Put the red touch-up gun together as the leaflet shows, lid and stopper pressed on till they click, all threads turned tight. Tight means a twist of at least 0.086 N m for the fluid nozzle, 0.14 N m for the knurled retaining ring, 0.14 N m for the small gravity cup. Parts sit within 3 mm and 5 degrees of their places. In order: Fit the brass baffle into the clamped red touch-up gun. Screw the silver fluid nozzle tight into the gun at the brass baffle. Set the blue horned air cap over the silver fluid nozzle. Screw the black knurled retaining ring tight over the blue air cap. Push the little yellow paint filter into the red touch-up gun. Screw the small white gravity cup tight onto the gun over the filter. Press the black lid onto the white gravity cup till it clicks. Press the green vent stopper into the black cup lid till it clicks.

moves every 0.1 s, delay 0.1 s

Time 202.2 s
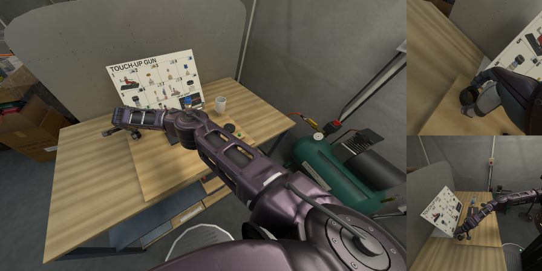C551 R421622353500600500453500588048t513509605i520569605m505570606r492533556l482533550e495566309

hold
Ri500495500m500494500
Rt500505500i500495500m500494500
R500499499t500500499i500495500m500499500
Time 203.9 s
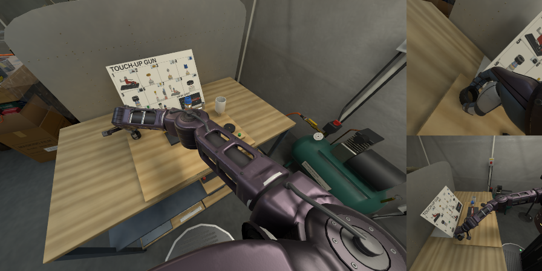C551 R422621353501600500452500588035t513515604i520562605m505563606r492533549l482533544e497565310

R523469505500491500500t501511498m500493498l500501499
R534463507500486500500
R542460509500484500500t501513498r499501499e555476525
R543460509500483500500l500501499
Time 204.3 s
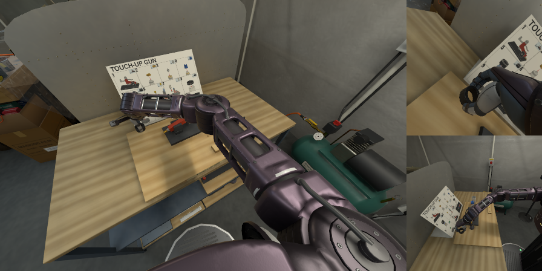C551 R433607356500600501439500579035t513515604i520562605m506563606r492534548l482534543e513558320

R542460509500483499500i499495499
R542460508500483499500r500501499
R542459509501483499500
R542460509501482500500
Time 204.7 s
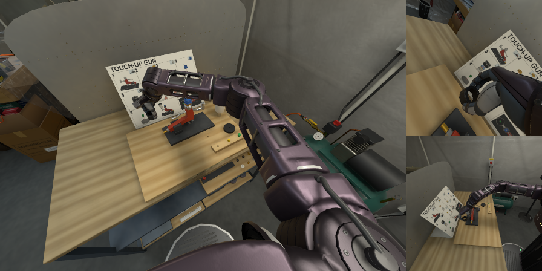C551 R450592360501600502422500563035t513515604i520562605m506563606r491535547l482535542e532551324

R543460509500482500500
R543462509500483500500
R545465510500483499500
R546469510500483499500e528490496
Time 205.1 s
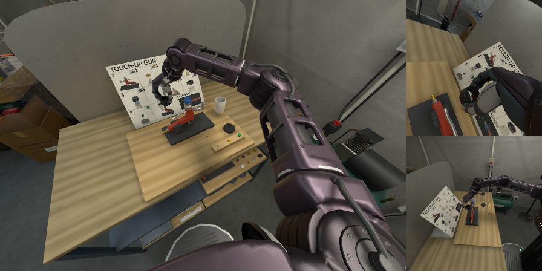C551 R468577364500600503409499542035t513515604i520562605m506563606r492535547l482535542e547546324

R545480509500484499500e525494496
R540492508500487500500e521500497
R526504505500491500500
R512509502
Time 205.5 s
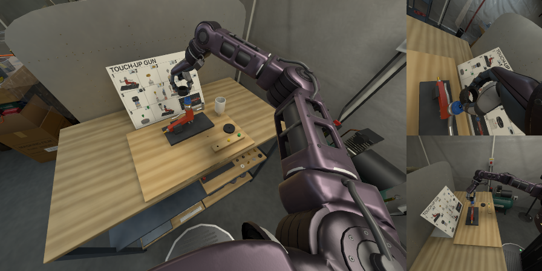C551 R484573368499600503403499524035t513515604i520562605m506563606r492535547l482535542e555546322

R503508499
hold
hold
hold
R500505499
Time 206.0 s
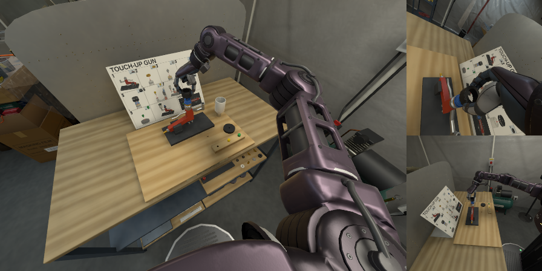C551 R485575368500600503403499524035t513515604i520562605m506563606r492535547l482535542e556547322

R500510499
R500513499
R499513498
R499514498
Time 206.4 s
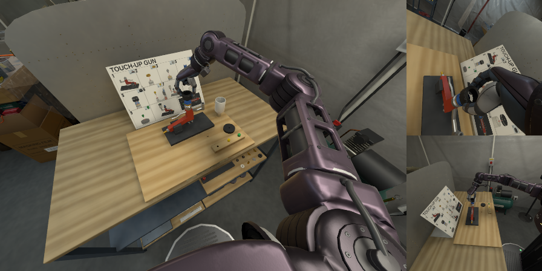C551 R485579368500600503403499524035t513515604i520562605m506563606r492535547l482535542e557550322

R499513498
R499510499
R499506499
hold
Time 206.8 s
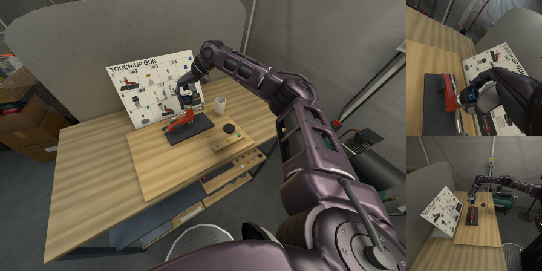C551 R485584368500600503403499524035t513515604i520562605m506563606r492535547l482535542e558552322

hold
hold
R499501498501500499500t500513498m499492498r500501500
R499503498502500499500i500494499
R499504498t500514497
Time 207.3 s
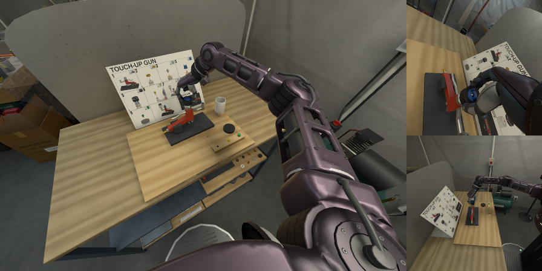C551 R485585368501600503403500524035t513515604i520562605m505563606r492536547l482535542e558553322

R499503498
R499502499498500500500
R499500500496503501500
R499499500497520501500
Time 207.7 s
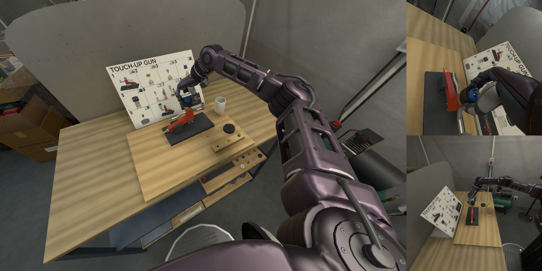C551 R485586368501600502403500524034t512515604i520562605m505562606r492536547l482535542e557553322

R499499500499540500500
R499499499500551499500e507486498
R499499499500554500500
R499499500500554501500e489482502
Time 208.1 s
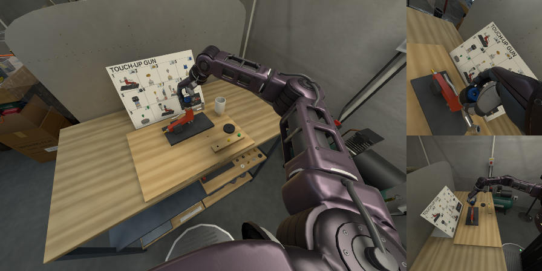C551 R484586368501600500429501570034t512515604i521562605m505562605r492536547l482535542e559549321

R499499499500554501500e477468503
R499499499500554500500e468457501
R499499499500554500500e456454499
R500499499500554500500e448455494
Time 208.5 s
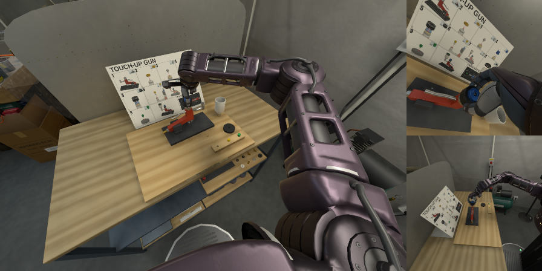C551 R484586368500600499504501600034t511515604i521561605m505562605r492536547l482535542e547534322

R500500499500554499500e439457488
R501500498499554499500t503514498e432464482
R501499499500552500500t502510498i499496499m500494498e430475479
R500498499501538500500t500503500i500498500m500498500e447487482
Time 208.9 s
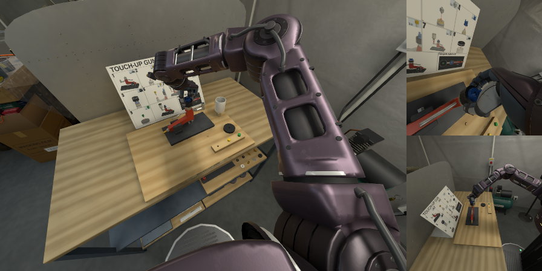C551 R485586368500600499564501577034t513515604i521562605m505562605r492536547l482535542e522520316

R500498499501521500500t499499500i500501500m500501500e469496489
Rt499497500i500503500m500503500
R500499498t500496500i500504500m500504500
hold
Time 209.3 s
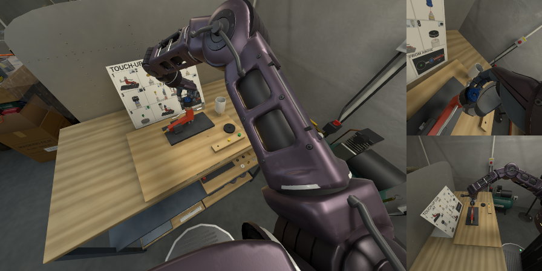C551 R485586368500600500583500556040t511512604i521564605m504565606r492536547l482535542e514518313

Rt500499500i500503500m500503500r500500501l500500501
Rt501500500r500499504l500499503
R500500499500488500500i499501500r500499503l501497503
R500500499500466500500i499501500m501500500r500498505l500499503e533490505
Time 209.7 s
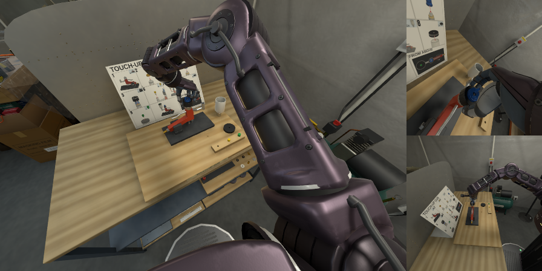C551 R485586368500600499579500561044t512510604i521567605m505568606r492535550l482534545e515518313

R500499499500448500500r500500503l501498503e554491508
R500499498500440500500r500501503e567503512
R499499498500439501500r500500502l501499502e571520514
R498499499500439501500
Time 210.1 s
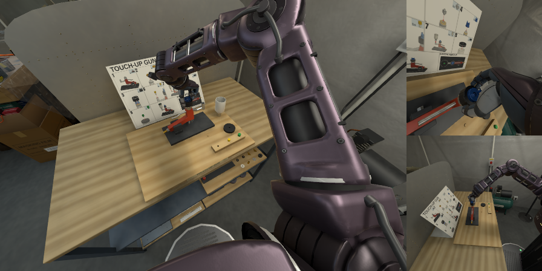C551 R485586368501600499515501599045t512511604i520568605m505568606r492535554l483532548e539519317

R499499499500441501500l500500501
R499499499500445500500r500499501
R499500498500447500500l500500501
R499500499500449501500
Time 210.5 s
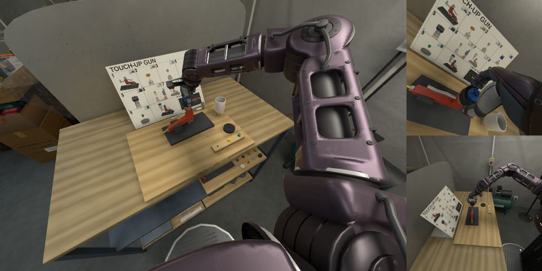C551 R484586368501600499449501586045t512511604i520568605m505568606r492534555l482532549e556527318

R499500500500451501500r500500501l500501501e514539507
R500499500500449501500e502548510
R500500499500445500500t501502500i500499500m500498499
R500501498500451501500t501505500i500495500m500494499
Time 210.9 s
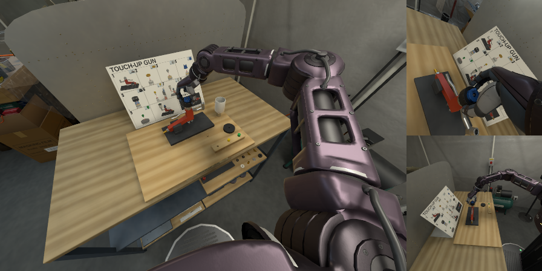C551 R484586368501600500405501532044t512511604i520568605m505568606r492534556l482533550e557543322

R498500498501465501500m500495500
R499499498501480501500t500505500i500495500m500496500
R499499498501492500500t500499500i500496500m500496500
R499499499500512499500t499500500i500501500m500499500
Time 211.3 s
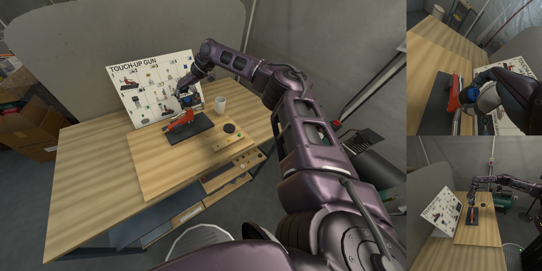C551 R484586368499600500401499489037t513513605i520563605m505563605r492534556l482533550e550547323

R499500500500535499500t500506500i500498500m500498500r500500499
R501499499501550499500t500513498i500496499m500496499r500500497l500500498e530478491
R500499498501552500500t501515497i499494499m500494498
R499499498500551501500t502513498i499493499l501500498
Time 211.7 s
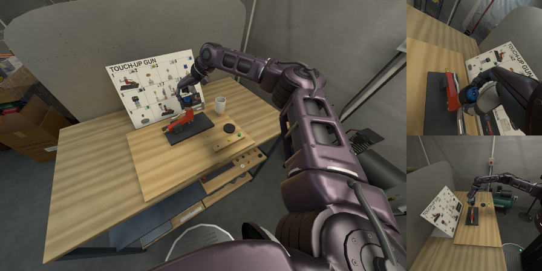C551 R485586368502600500407501537035t512515604i520563605m506562605r492534554l482533549e559540320

R499499498500552501500t503513498i499491499m499492498r500500498l501500498
R499498498500553500500r500500498
R499499499501556500500t504513498r500500498l500500498
R499499499501558500500m500492498r500500498l500500498e464483503
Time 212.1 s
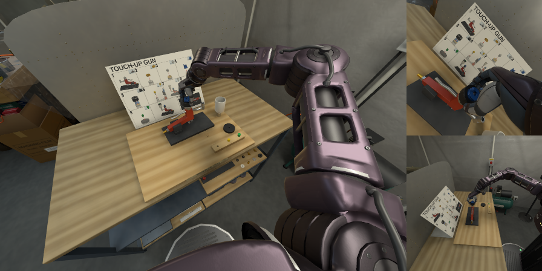C551 R485586368501600499454501589034t512515604i520563605m505562605r492534552l483533547e555532320

R498499498500561500500e450475500
R498499498500561499500r500500498l500500498e437468494
R499499499500562498500e431473489
R500499499500560498500t503512498i499493498m500494498e429483486
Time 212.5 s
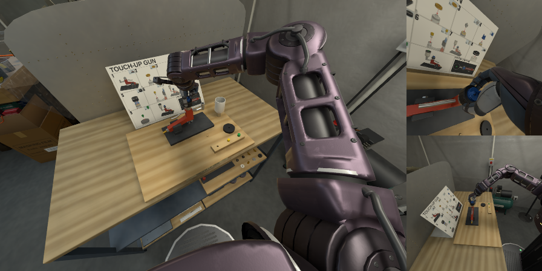C551 R485586368500600499543501590034t513515604i520562605m505561605r492534549l482533544e533521318

R499499499501549499500t501505499i499497499m500498499e439491485
R499498499501533499500t499500500i500501500m500501500r500500501l500500501e455495486
R499498499500518500500t500498500i500503500m500503500
Rt501496500i500505500m500505500
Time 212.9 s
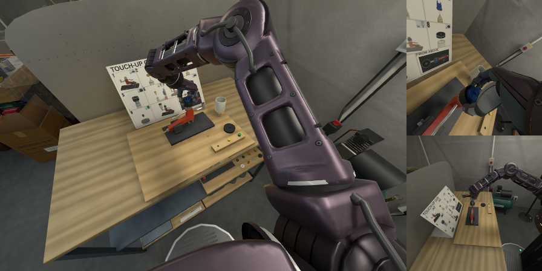C551 R485586368500600500582501557038t511513604i520563605m505563605r492533550l482533545e515519313

hold
hold
Rt501500500i500502500m500502500r500500502l500500501
R499499498500491499500t500501500i500501500l501499502
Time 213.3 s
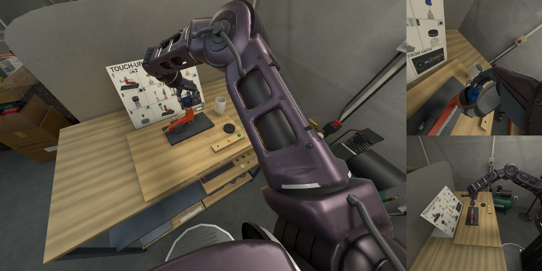C551 R485586368500600499583501556045t512510604i520567605m505567605r492533550l482533545e515519313

R499499499500470499500r499501504l500500504e526488501
R500499499500450500500e548488506
R499499499500441501500r500501503e565499510
R499499498500440501500r500500502l500500502e570518514
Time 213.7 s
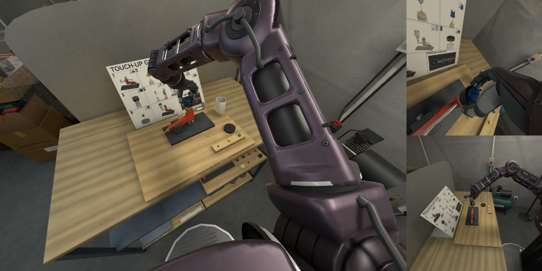C551 R485586368501600499548501588045t513511604i520568605m505568605r491534554l482533549e531516315

R499499499500440501500
R499499500500442501500
R499499499501444501500
R499499498501446501500
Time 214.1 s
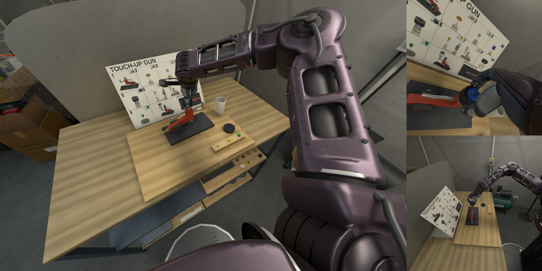C551 R484586368501600499468501595045t513511604i520568605m505568605r492534555l482533550e552524318

R500499499500449500500
R499500500500451500500e514537507
R498500500500450500500e504548510
R500500499500447500500
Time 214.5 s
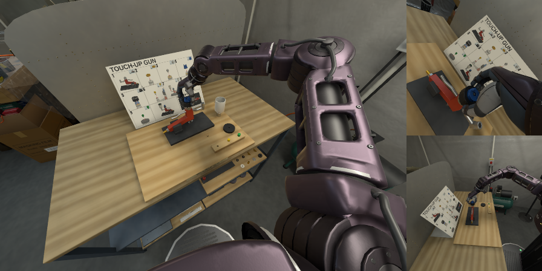C551 R484586368501600500411501545044t513511604i520568605m505568605r492534555l482533550e559538320

R500500498500449501500t500505500i500495500m501495500
R499499498500461502500
R499500498501476501500t500505500i500495500m500495500
R499499498501489500500t500499500i500495500m500495500
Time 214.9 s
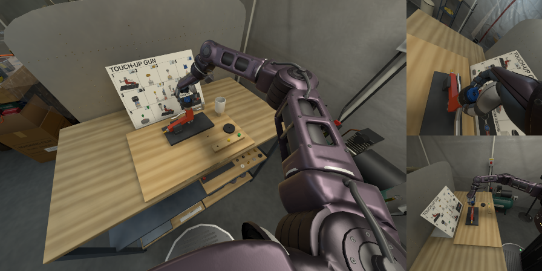C551 R485586368499600500400499495038t513513604i520564605m506564605r492534555l482533550e551547323

R499499499501507499500i500495500m499500500
R499500500500531499500t500504500i500499500m500499500
R501500499500548499500t500511499i499499500m500498499r500500498l501500498
R501499498500553500500t501516497i499496499m500494498e522475492
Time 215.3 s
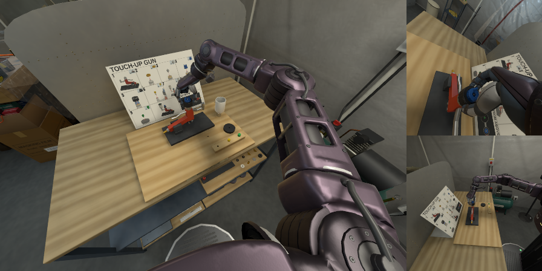C551 R485586368501600500401501516037t513513605i520562605m505562605r492534555l482533550e558544321

R499499498500551501500i499493499r500500497
R498499499500551501500i499491498m500491498l501500498
R498499499500552500500t503513498r500500498
R499499499500555500500m500492498r500500498l500500498e476479501
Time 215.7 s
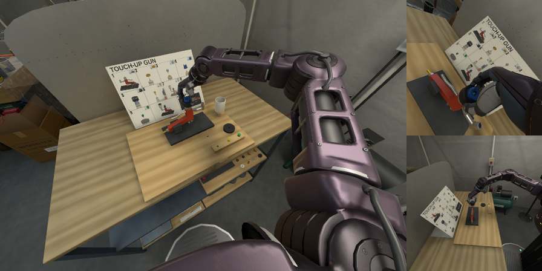C551 R485586368501600499435501576035t511515604i520562605m505562605r492534553l483533548e558534320

R499498499501559500500m500493498r500500498l500500498
R498499498501561500500e454479501
R498499498500562500500t503515497i499493499r500500498l500500498e441470495
R499499498500561499500e433470489
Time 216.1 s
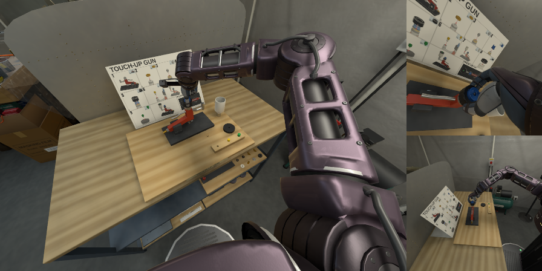C551 R485586368500600499510501600034t512514604i520562605m505561605r492534550l482533546e541525319

R500499499500561499500t504514498e429481487
R499499499500552499500t502507499i500497499m500497499e436490485
R499499499500536499500t499500500i500501500m500501500r500500501l500500501e451495486
R498498499500520500500t499498500i500503500m500503500
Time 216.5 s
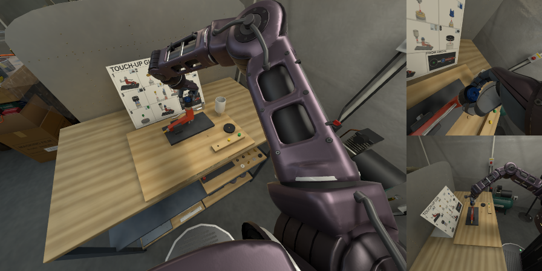C550 R486586368500600499575500566035t512514604i520562605m505561605r492534549l482533544e518519314

R498498499500509500500t500496500i500505500m500504500e486500495
Rt501497500m500503500
Ri500502500
Rt501500500i500501500m500502500r500500502l500500501
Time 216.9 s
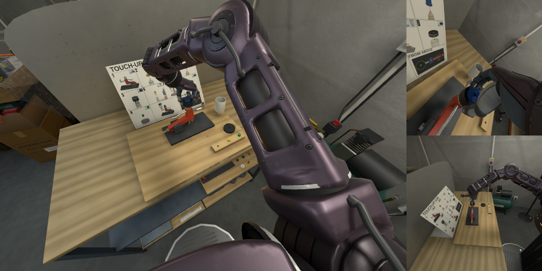C551 R485586368500600500583500556044t512510604i520567605m505566605r492534551l482533546e514519313

Rt501501500m500502500
Rl500500501
R500500498500486500500r500500502l500500501
R500500498500463500500l500500501e537489505
R500499498500446500500r500500502l500500501e556491509
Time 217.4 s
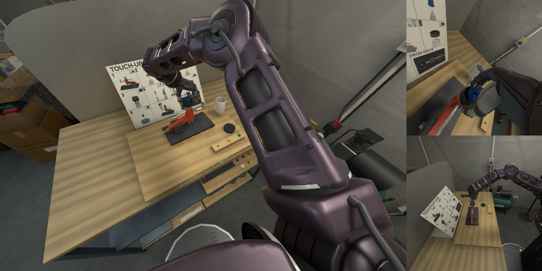C551 R485586368500600499575500567044t512511604i520567605m505567605r492534553l482533547e520516313

R500499499500440501500r500500502l501500501e567506513
R499499499500439501500l501500501e570521514
R499499499500440500500l500500501
R499499499500442500500r500500501l500500502
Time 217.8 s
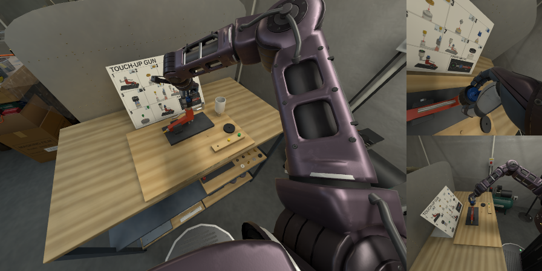C551 R485586368501600499491501600044t512511604i520567605m505567605r492534555l482533548e546522318

R499499499500445501500
R499500499500448501500
R500500500500450501500
R499500500500451501500e512539507
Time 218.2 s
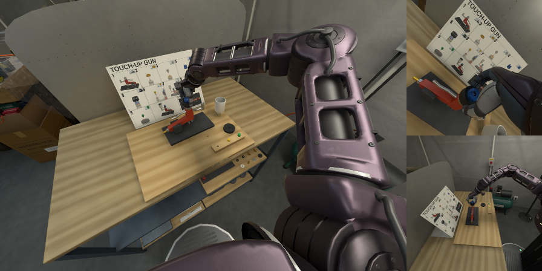C551 R484586368501600499427501568044t512511604i520567605m505567605r492534556l482533550e558530319

R499499499501448500500e502548509
R500500499501445500500t500503500i500498500m500498500
R500500498500453501500t500505500i500495500m500495500
R498499497500466501500t500505500
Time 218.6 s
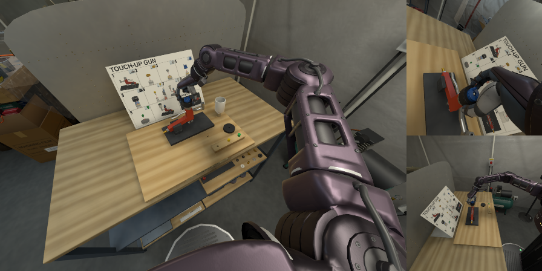C551 R485586368501600500401501512042t512512604i520566605m505567605r492534556l482533550e554546322

R498499497501481500500t500505500i500495500m500495500
R499499498501493500500t500499500i500495500m500495500
R500500500500514499500i500498500m500501500
R500500500500537499500t500506499m500498499r500500499
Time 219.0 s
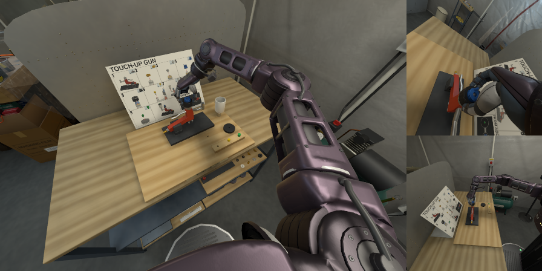C551 R484586368500600500400500496037t513512605i520561605m505562605r492534556l482533550e552547323

R501500500500551500500t501513498i499498499m500497498r500500498l500500498e530479491
R500499499501553501500t502516498i499494499m500494499r500500497
R499499498501552500500t502513498i499493499m500493499l501500498
R498499498500552500500i499491499m500492498r500500498l501501498
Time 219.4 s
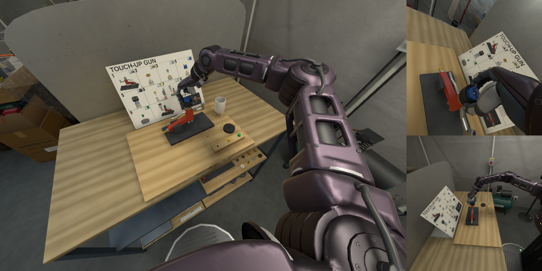C551 R485587368501600500416501554035t512515604i520563605m505563605r492534553l482533548e560537320

R498499499500553501500r500500498
R499499499500555501500t502513498r500500498l500500498e474480501
R499499499500558500500r500500498l500500498
R499499498500561499500e449476500
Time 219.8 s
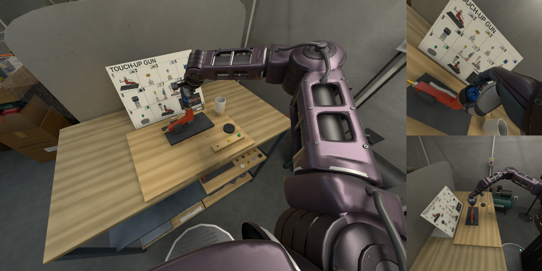C551 R485586368500600499484501599035t512515604i521562605m505562605r492533551l482533546e551529320

R499500498500561499500t503514498i499493499r500500498l500500498e438470494
R500499499500562499500e431473489
R500499498500560499500t503511498i499495499m500495499l500500499e430484486
R499499498500547499500t501505500i500498500m500498500e441492485
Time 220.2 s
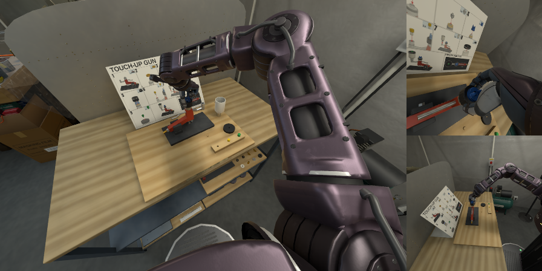C550 R485587368500600499554501584035t512514604i520561605m505561605r492533549l482533544e526520317

R499499499500532499500t499500500i500501500m500501500r500500501l500500501e456496486
R499498499500516500500t499497500i500503500m500503500
R499499498500506500500t500496500i500505500m500505500
Rt501497500
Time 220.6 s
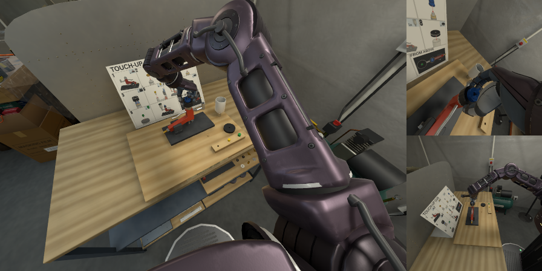C551 R485586368500600499582500557041t511511605i521564606m506565605r492533550l482533545e515519313

Rt501499500i500504500r500500501l500500501
R499499499500500500500i500502500r500500502l500500502
Rt501501500l500500503
Ri499500500r500500502
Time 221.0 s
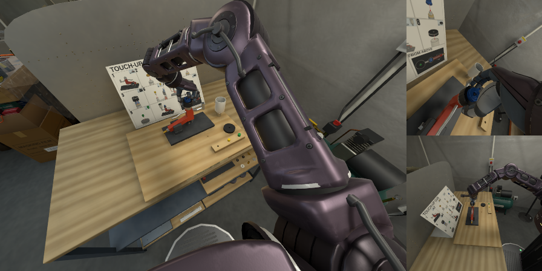C551 R485586368500600499583500556045t512510605i521568606m506567605r492533551l482533547e515519313

R499500498500490500500r500500502l500500502
R500500498500468500500e529488503
R500499499500449500500m500501500r500500502l500500501e551489507
R500498498500440501500r500500502l501500502e565501511
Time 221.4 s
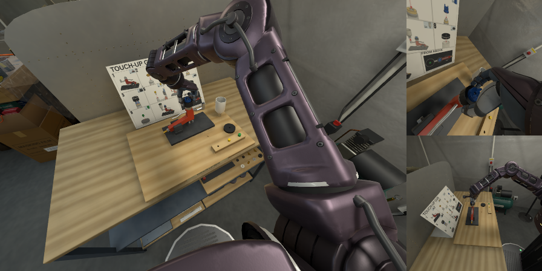C551 R485587368501600499546501589044t512511605i520568606m506567605r492533554l482533549e525516315

R499499498500440501500e570519513
R499499499500440501500
R499499500501441501500
R499499499501444500500
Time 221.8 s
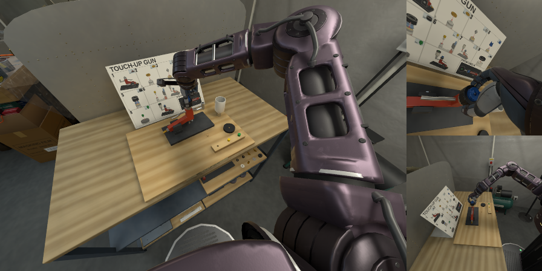C551 R485586368501600499476501597045t512511605i520568606m506568605r492533555l483533550e549523318

R499499498501446500500
R499499499500450501500
R499500500500451501500e514537507
R499500500500450500500e503548510
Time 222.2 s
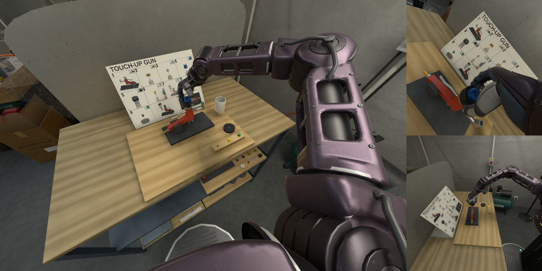C551 R484586368501600500414501550045t512511605i520568606m506568605r492533555l483533550e559534319

R500500499500447500500
R500500498500451501500t500505500i500495500m500495500
R499499498500463501500
R499499498501478500500t500505500i500495500m500495500
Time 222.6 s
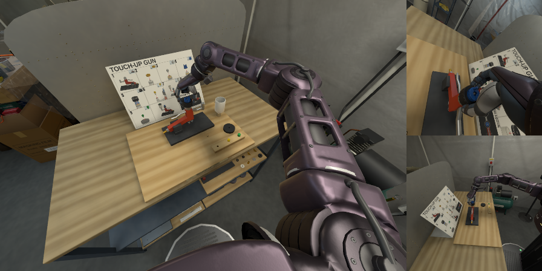C551 R485586368500600500400500498039t513513605i520564606m506564605r492533555l483533550e552546323

R499499498501490500500t500499500i500494500m500495500
R500500499500509500500t500499500i500494500m499500500
R500500500500533499500t500504499i500498499m500499499
R501499500500549499500t501512498i500498499m500497499r499501499l500500498e530480491
